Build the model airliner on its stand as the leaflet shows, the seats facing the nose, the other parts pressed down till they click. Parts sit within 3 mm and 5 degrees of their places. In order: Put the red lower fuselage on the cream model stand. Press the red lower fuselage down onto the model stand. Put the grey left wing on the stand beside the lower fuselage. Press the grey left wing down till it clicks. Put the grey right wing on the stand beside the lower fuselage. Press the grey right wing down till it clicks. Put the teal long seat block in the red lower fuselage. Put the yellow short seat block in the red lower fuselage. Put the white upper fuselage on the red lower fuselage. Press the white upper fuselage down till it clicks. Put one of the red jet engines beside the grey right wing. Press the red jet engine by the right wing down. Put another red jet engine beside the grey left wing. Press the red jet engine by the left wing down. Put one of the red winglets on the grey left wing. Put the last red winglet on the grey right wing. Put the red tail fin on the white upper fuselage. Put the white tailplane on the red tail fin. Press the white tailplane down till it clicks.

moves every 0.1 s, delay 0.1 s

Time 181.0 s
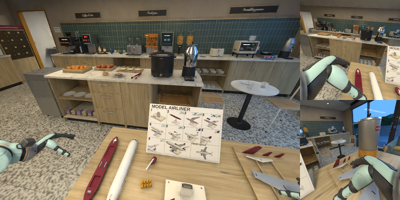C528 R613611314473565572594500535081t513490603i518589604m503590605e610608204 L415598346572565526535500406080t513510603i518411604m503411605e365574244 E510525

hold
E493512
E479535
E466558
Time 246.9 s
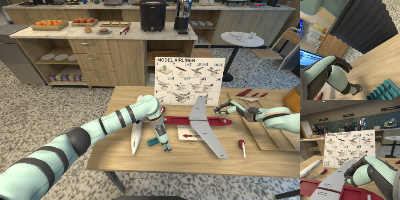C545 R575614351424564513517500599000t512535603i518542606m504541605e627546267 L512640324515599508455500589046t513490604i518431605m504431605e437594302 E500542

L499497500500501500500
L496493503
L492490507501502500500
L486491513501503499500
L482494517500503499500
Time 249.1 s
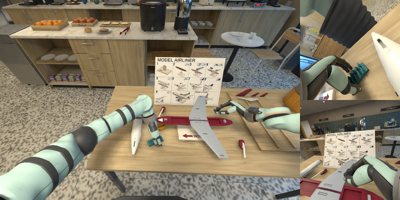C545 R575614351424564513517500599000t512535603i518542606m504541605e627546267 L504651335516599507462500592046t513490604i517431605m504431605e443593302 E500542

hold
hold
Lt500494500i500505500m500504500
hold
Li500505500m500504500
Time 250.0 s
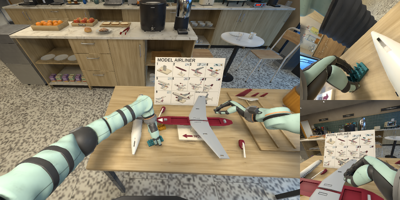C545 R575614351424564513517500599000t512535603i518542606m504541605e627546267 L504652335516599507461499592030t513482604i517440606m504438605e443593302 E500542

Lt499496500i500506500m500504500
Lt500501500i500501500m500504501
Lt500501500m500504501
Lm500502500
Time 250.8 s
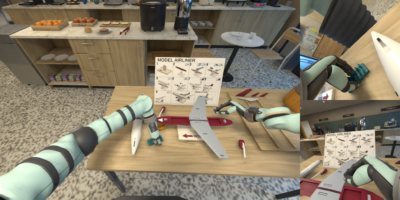C545 R575614351424564513517500599000t512535603i518542606m504541605e627546267 L504652335516599507461499592025t512481605i518444606m504443605e443593302 E500542

L499496499m500503499
L499494499
L499491499
L499488498
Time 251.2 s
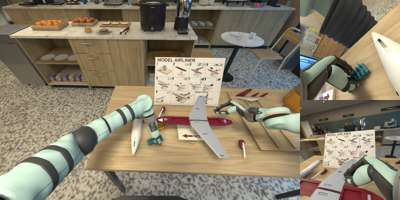C545 R575614351424564513517500599000t512535603i518542606m504541605e627546267 L504650335516599507462499592025t512481605i518444606m504443605e443593302 E500542

L499484498
L498480499
L499477499
L499478499
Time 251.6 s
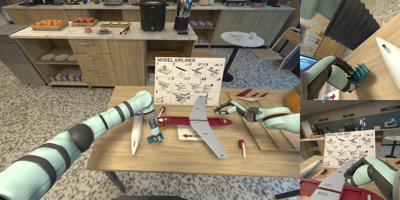C545 R575614351424564513517500599000t512535603i518542606m504541605e627546267 L504643334516599507461499592025t512481605i518444606m504443605e440591304 E500542

L499482499
L500487499499500499500
hold
hold
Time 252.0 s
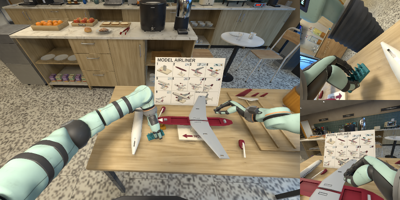C545 R575614351424564513517500599000t512535603i518542606m504541605e627546267 L504637335516598507461500592025t512481605i518444606m504443605e438589305 E500542

hold
L499496496500495500500
L499494494500490500500
L499493492500486500500
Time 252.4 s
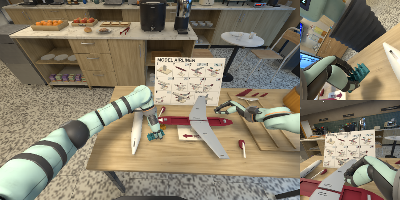C545 R575614351424564513517500599000t512535603i518542606m504541605e627546266 L504636334516598508456500590025t512481605i518444606m504443605e436589305 E500542

L500491490500482500500
L501489489500481500500
L502488489500482500500
L504488490499482500500
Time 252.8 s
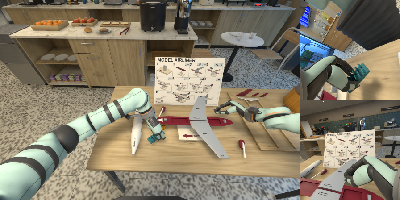C545 R575614351424564513517500599000t512535603i518542606m504541605e627546267 L505632330512599512432499573025t512481605i518444606m504443605e427592302 E500542

L505487492499481500500
L506487493500481500500
L506487494500481499500
L507487495500482499500
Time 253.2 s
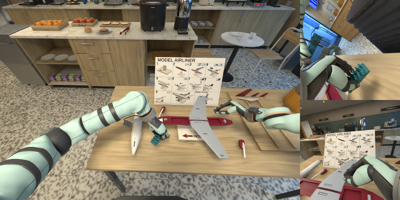C545 R575614351424564513517500599000t512535603i518542606m504541605e627546267 L507627327508599515415499553025t512481605i518444606m504443605e423593301 E500542

L508486497500482500500
L509487499500481500500
L509488499500481500500
L510488500500482500500e506500501
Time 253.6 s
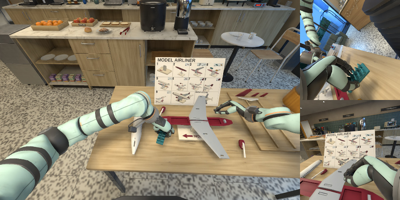C545 R575614351424564513517500599000t512535603i518542606m504541605e627546267 L512622327504599516403499526025t512481605i518444606m504443605e422592301 E500542

L510488502500482500500e509500501
L510489503500481499500
L510490503500481499500
L511490504500482500500t503489498
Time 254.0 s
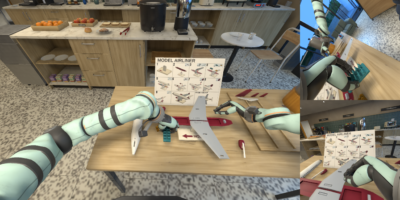C545 R575615351424564513517500599000t512535603i518542606m504541605e627546267 L516618328499599516400500497025t512481605i518444606m504443605e425592302 E500542

L511491505500482500500
L511492506500481500500
L511493507501481500500
L510494508501481500500
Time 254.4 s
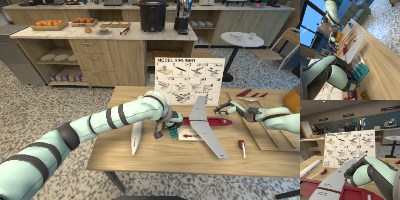C545 R575615351424564513517500599000t512535603i518542606m504541605e627546267 L521615331494599515405499469025t514481605i518444606m504443605e431590304 E500542

L510495508500481500500t500489497
L510497509500482500500
L510497509501482500500
L510498509501481500500
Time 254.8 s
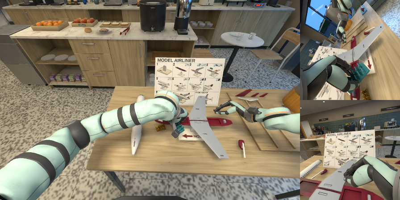C545 R575615351424564513517500599000t512535603i518542606m504541605e627546267 L526614336490599512418499443025t513481604i518444606m504443605e439589305 E500542

L509501510500481500500
L508502510500482500500
L507503510501482499500
L506505510501481499500
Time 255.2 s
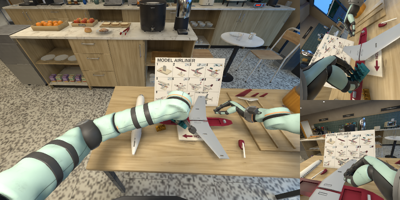C545 R575615351424564513517500599000t512535603i518542606m504541605e627546267 L530615341487599508438498422025t513481604i518444606m504443605e449588305 E500542

L505506510500481500500
L504508510500481500500e519493499
L503509509501481500500e516485504
L501509508501482500500e515481505
